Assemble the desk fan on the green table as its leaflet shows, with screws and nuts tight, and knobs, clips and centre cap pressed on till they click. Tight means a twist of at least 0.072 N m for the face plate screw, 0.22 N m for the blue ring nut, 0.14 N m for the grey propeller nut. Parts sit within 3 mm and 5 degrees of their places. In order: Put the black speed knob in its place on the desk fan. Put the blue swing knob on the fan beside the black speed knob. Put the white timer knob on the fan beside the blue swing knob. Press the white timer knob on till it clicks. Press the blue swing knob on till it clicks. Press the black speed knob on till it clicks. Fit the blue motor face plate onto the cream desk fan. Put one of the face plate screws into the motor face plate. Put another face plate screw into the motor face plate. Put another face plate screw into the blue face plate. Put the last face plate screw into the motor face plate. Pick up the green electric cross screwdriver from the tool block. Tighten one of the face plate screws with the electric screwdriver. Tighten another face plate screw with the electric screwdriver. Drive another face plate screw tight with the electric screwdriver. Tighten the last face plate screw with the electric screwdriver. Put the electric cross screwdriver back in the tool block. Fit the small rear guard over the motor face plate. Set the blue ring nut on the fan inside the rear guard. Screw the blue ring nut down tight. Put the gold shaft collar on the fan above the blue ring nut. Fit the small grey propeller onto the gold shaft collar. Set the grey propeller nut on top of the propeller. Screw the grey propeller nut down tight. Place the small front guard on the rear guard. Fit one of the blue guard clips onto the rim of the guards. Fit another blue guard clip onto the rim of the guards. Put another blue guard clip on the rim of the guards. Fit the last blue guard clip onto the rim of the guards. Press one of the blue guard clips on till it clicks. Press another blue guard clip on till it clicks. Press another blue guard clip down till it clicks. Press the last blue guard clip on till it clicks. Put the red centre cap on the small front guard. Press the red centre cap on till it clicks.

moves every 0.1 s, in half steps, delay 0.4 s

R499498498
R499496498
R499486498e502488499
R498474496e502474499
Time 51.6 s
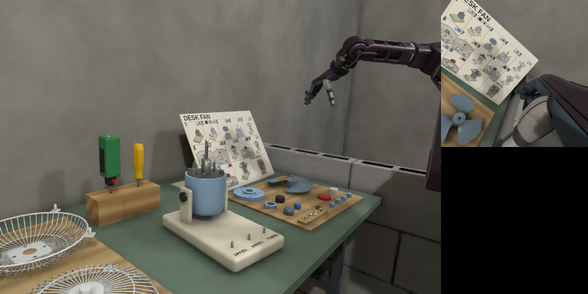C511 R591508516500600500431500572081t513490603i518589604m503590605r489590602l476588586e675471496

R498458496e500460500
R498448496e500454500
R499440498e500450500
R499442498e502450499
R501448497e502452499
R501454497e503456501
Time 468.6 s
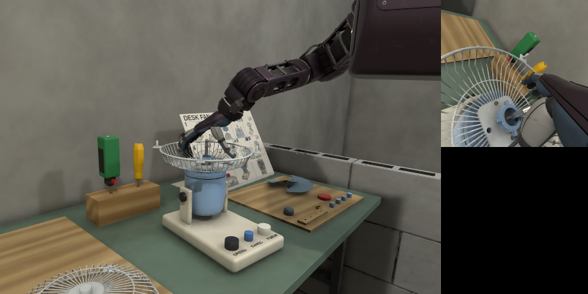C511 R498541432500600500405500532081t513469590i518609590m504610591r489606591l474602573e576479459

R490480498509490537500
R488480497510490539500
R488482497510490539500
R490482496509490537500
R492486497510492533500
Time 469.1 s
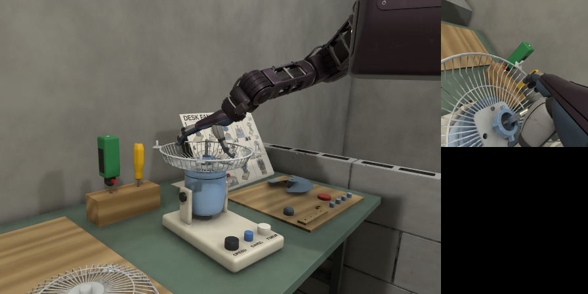C511 R496538432483598504406483528081t513469589i518610589m504611591r489611587l474605570e582480458

R493488499507494527500
R488498503506496519500
R483506507503496512500
R477510503
R474508496
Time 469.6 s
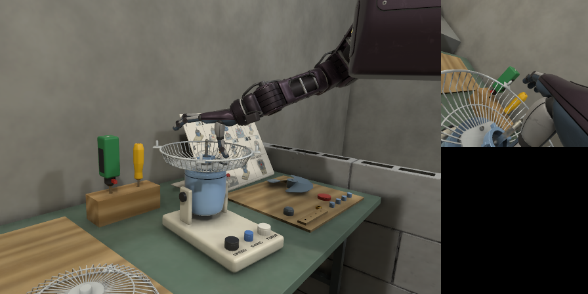C511 R493534432455589509413454518081t513469589i518610589m504611591r489611587l474605570e588483456

R474504485
R478502479
R478500479e475510498
R472500481501500502500e471510497
R463500490
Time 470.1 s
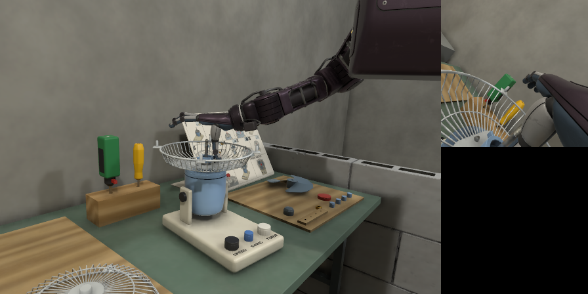C511 R488535433448585510416447516081t513469589i518610589m504611591r489611587l474605570e585487455

R456500499
R458500514
R463500526t501500500
R479502537
R492500543t499500500
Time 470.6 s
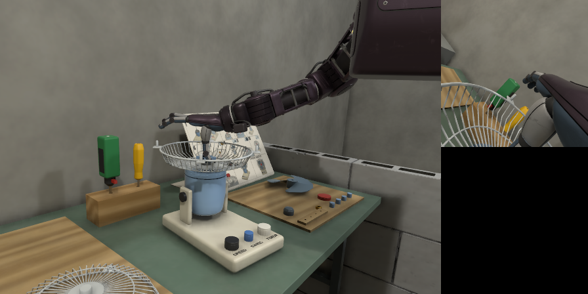C511 R482535429448585510417447516081t512469589i518610589m504611591r489611587l474605570e578489454

R509500542
R525500537t496499499
R537500526
R546500511t494496497
R547500493t496495496
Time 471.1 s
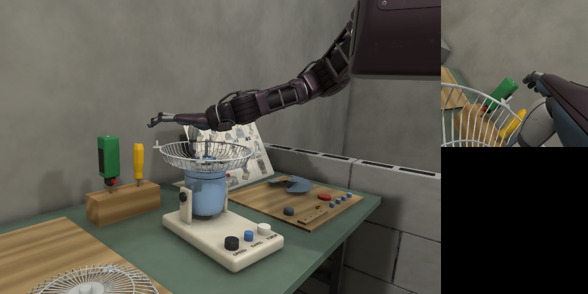C511 R476535436448585510417447516081t516469589i518610589m504611591r489611587l474605570e577488455

R543500478
R531500465t498495495
R518500455t501496496
R502502454e486508497
R487502453t504497497e474514496
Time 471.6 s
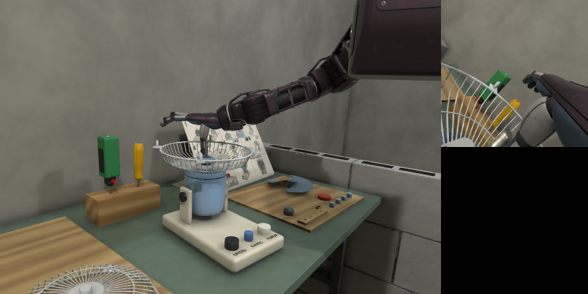C511 R485536440448585510417447516081t510470590i518610589m504611591r489611587l474605570e586486456

R469500463t505497497
R457500475t505497497
R451502493500502500500t504497497
R453502507t503498497
R462500523t503498497
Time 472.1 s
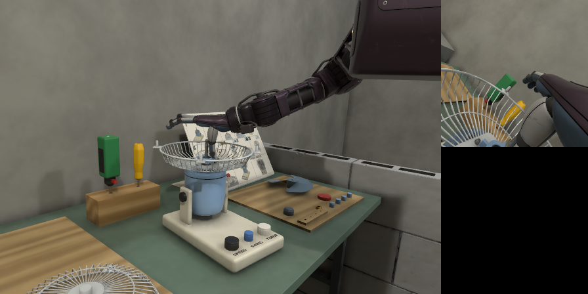C511 R487536431448585510417447515081t508469589i518610589m504611591r489611587l474605570e583488455

R471500534
R487498540t498498497
R501500543t498498498
R521500539t497498498
R535500531t497498498
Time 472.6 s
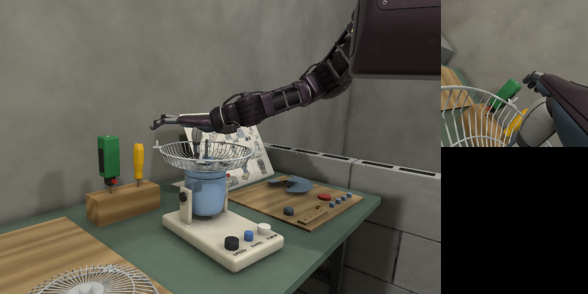C511 R477536432448585510417447516081t516468588i518610589m504611591r489611587l474605570e576490454

R546500517t496496496
R548498501t497494494
R534498494t498494495
R517498493
Rt500497498
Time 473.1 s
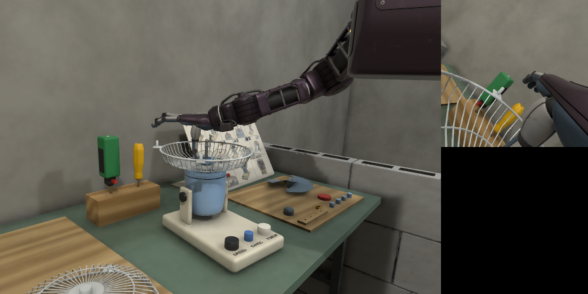C511 R479536441448585510417447516081t514472591i518610589m504611591r489611587l474605570e582487455

Rt502498498
Rt502497498
R505500491
R517500478t503497499
R522500465t502498499
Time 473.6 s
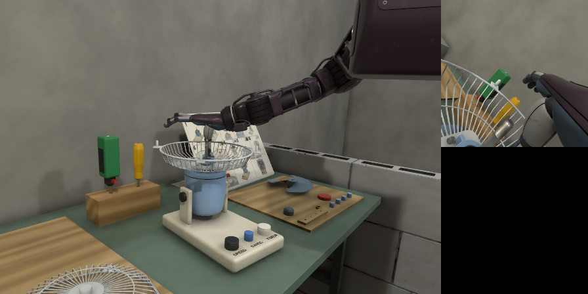C511 R485536441448585510417447516081t511469588i518610589m504611591r489611587l474605570e585486456

R516500456t501498499e500502500
R499498452t502498498
R481498456t504497498
R469500463t508497497
R458500477t506498497
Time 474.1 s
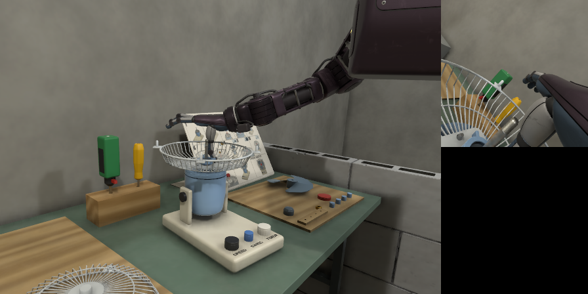C511 R488536437448585510417447516081t511469589i518610589m504611591r489611587l474605570e587486455

R454500494t503498497
R456500508
R464498522t499499498
R474500535t499499498
R489498541
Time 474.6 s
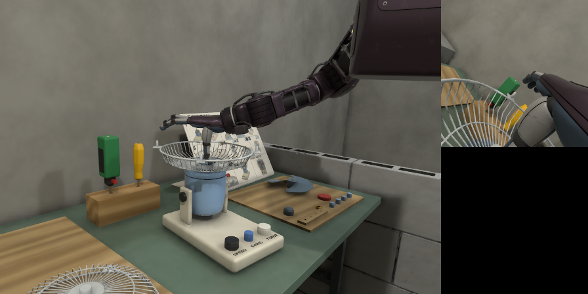C511 R482536429448585510417447516081t515468589i518610589m504611591r489611587l474605570e579491454

R505500543t496499499
R521500539t494499499
R535500531t493498498
R546500515t493496496
R549498499t496495495
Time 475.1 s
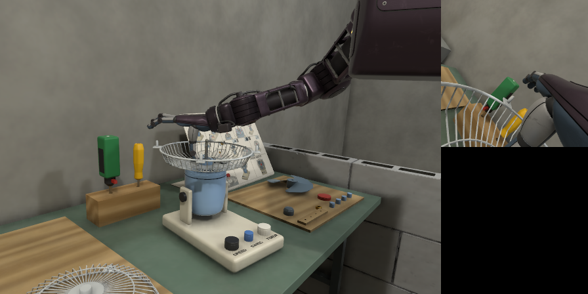C511 R476536436448585510417447516081t518469589i518610589m504611591r489611587l474605570e577490454

R541498485
R530500479t499496496
R518500481t501497498
hold
R508494492t503497498e504488505
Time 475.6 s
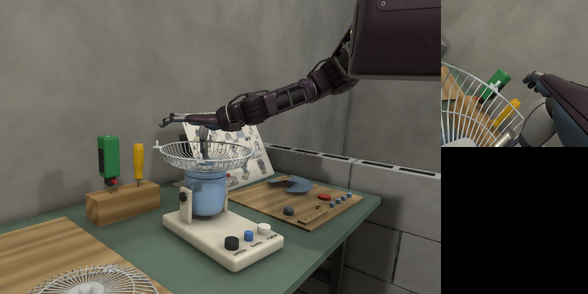C511 R484536441448585510417447516081t510470589i518610589m504611591r489611587l474605570e586487455

R517484493t503497498
R525478487499496494500t503497497
R529482481499490483500t502499498
R525492476501484471500t501500499
R516502482500480465500
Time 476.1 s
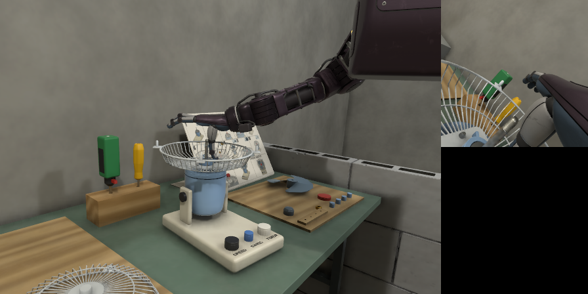C511 R488536438448585510417447516081t510469589i518610589m504611591r489611587l474605570e588485456

R510508487499478461500
R509510492499476461500
R509508492499476461500
R509508492499478461500
R509508492500476465500
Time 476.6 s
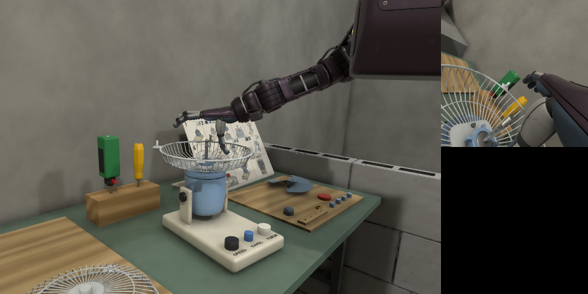C511 R494534434463593505407463507081t513468589i518610589m504611591r489611587l474605570e587476459

R508508492500470470500
R506506493500464478500
R502502495501460487500
R501500497500458496500
R501500497499456498500
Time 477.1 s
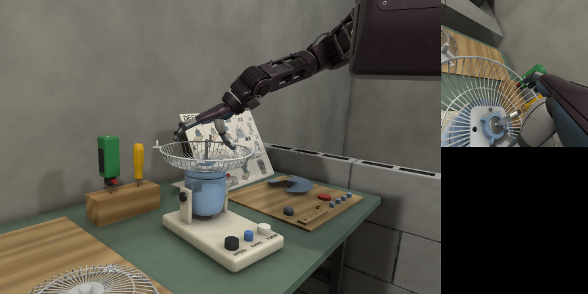C511 R497536433492600501401492488081t513468589i518610589m504611591r489611587l474605570e580469461

R501500497500456500500e483486501
R500500496500456500500
R499498498500456500500
R501500497500456500500
R501498497500460500500
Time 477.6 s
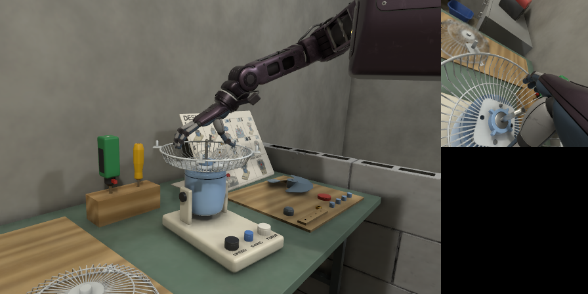C511 R498537432500600500410500456081t513468589i518610589m504611591r489611587l474605570e575465462

R501500497500464500500
R498498496500472500500
R498500496500478500500
R501498497502486499500
hold
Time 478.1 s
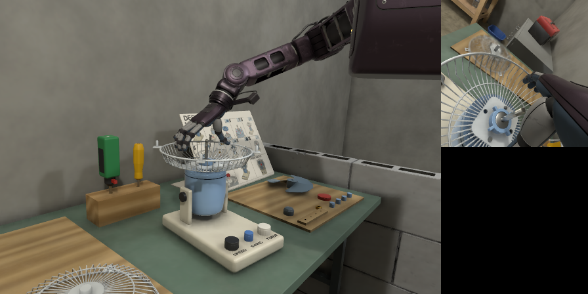C511 R498537432500600500430500429081t513468589i518610589m504611591r489611587l474605570e572466461

R501498497
hold
hold
Rt500501501i500499501
Rt500504504i500496505m500497502r500494504
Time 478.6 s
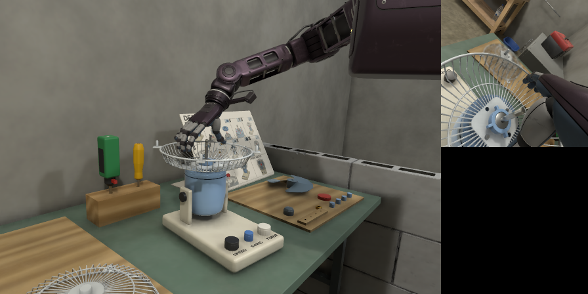C511 R498537432500600500440500420081t513468589i518610589m504611591r489611587l474605570e570467461

Rt502510509i501488510m501492506r500468510l501485513
Rt502515512i502485512m501484512r501433494l504453517
Rt499517511i502486510m502483512r502432468l507432496
Rt499512506r502456459l507444469
Rt498507503i500493503m501492504r501486472l504472464
Rr501498492l501494481
Rr500500498
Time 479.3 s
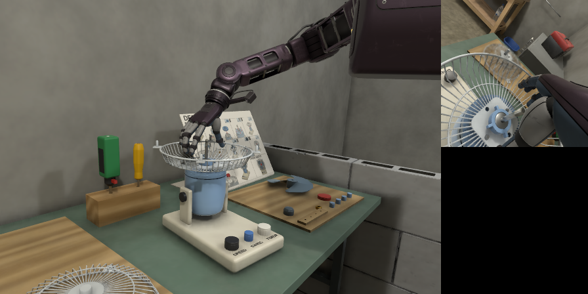C511 R498537432500600500440500420081t514482600i520596601m505597602r490548585l478560587e570467461

R499506498500494500500t500512502i500484502m500489500r500500498l500500497
R499516498500484500500t500511501m500488499
R499524498500478500500t500512501i500487501m500489500
R501526497500480500500t500509500i500497500m500494500
R501520497500486500500t500504500i500497500m500495501
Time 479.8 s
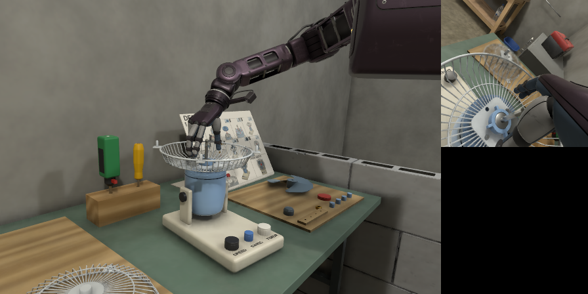C511 R498537432500600500441500419081t512492604i520586605m506587606r491534557l482532552e570467461

R501512497t500504500m500495500
Rt500505500i500499500m500497500
Rt500502500i500499500m500498500
Rt501509499i500496499m500495499r500500499
Rt500503500i500497500m500495500r501500500
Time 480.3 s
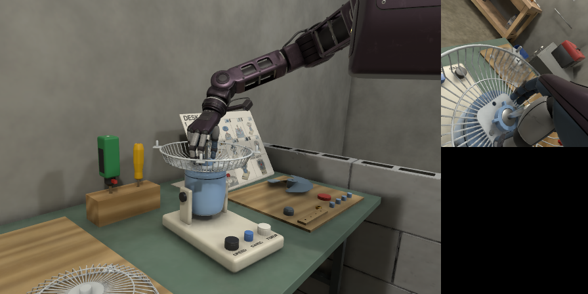C511 R498542432500600500452500412056t512505605i520573606m506574606r491534555l482532550e566471460

Rt500504500i500496500m500495500r500500501
Rt500504500i500495500m500495500r500500501
Rt500504500m499500500
Rt500504500i500495500
Rt500504500i500495500m500501500
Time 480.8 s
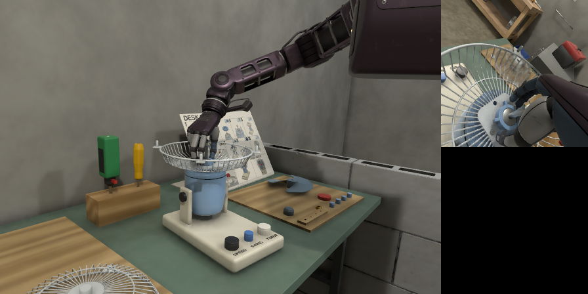C511 R498542432500600500452500412044t513512605i520569606m506568605r492534555l482532550e566471460

Rt500504500i500495500
Rt500501500i500495500
Rt500503500i500498500m500498500
Rt501515496i499493498m500492498r500500498l501501499
Rt502526492i499488497m500487497l501500498
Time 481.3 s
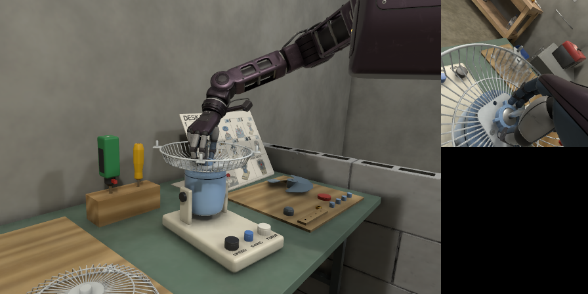C511 R498542432500600500452500412036t513517605i520562605m505569605r492534556l482532550e566471460

Rt503530489i498486496m499485496r500500497
R499500498500502500500t503528490l501500498
R499498498500520500500t503529489i498486496m499483495r500500498l501500498
R499500498502544499500r500500498e520482507
R498498496502560499500t504528490i498484495m500493498r500500498l500500498
R498498496502562499500
R498498496499552503500r500500498l500500498
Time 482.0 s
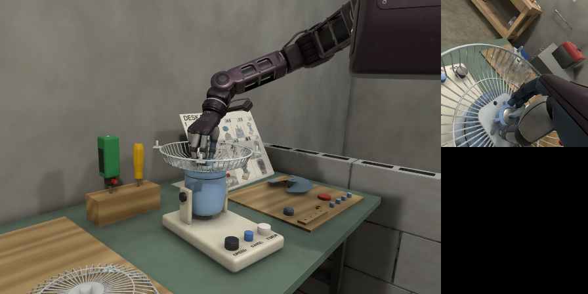C511 R498542433500600500449500414028t512520604i520560605m505561604r492534553l483533547e567471460

R498498496499540503500
R497498497498530501500
R497498497500528500500r500501498l500501499
R497498497500528500500
R497498497500526500500
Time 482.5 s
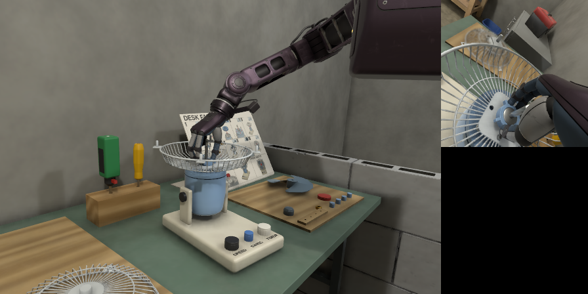C511 R498542432500600500418500443028t512520604i520560605m504561604r492533550l482533545e572466461

R497498497500526500500
R497498497502526499500
R497498497502528499500t506528490i498484496r499501499l500501499
R497498499500528500500
R497498499500528500500
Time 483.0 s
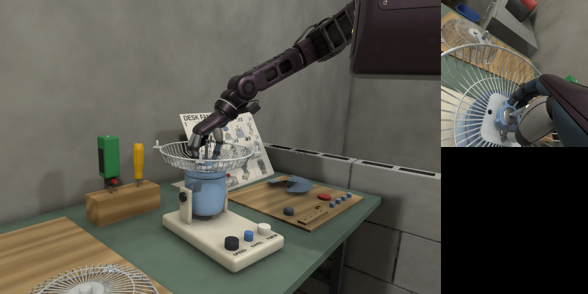C511 R498542432500600500408500462028t511520604i520560605m505561604r492534548l482534544e574466461

R497498499500528500500
R496498500502528499500
R496498500502528499500t510528490m500492498r500501499
R496498500502528499500
R496498502500528500500
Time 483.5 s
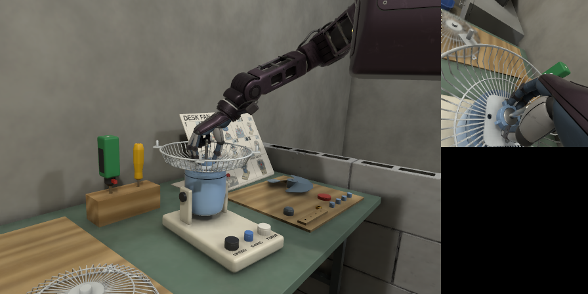C511 R498542432500600500402500482028t509520604i521559605m505561604r491535547l482535543e576470461

R496498502500522500500t512529489
R498498501500516500500
R498498501502512499500t514529489
R498498501502512499500
R498498501502512499500t515529489i497484495m498491497
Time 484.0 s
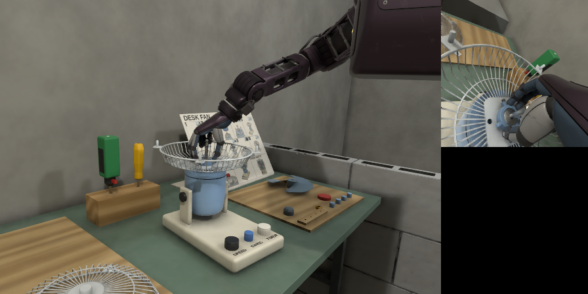C511 R498542432500600499400500503028t507520604i521559605m506562604r491536547l482535543e577473460

R499500498500500500500
Rt516529488
hold
Rt517529488
hold
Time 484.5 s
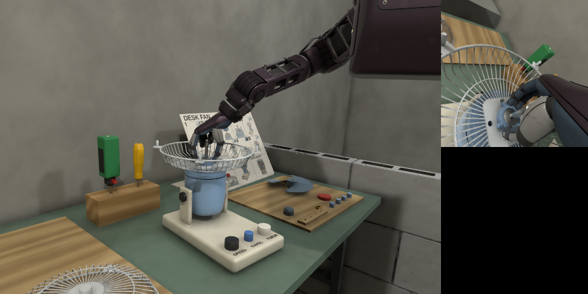C511 R498542432499600500400499508028t507520604i521559605m506562604r491536547l482535543e577474460

Rt515529489
Rt509514497i498492498m499496499
Rt499500500i500501500m500501500
Rt500498500i500502500m500502500
Rt500496500i500504500m500504500
Rt503487500i500511500m500512501r500500501l500500501
Rt505487500i499510500m500514501r500499503l500499503
Rt504492500i499506500r500498506l500498505
Rt503499500m499500500r500499504
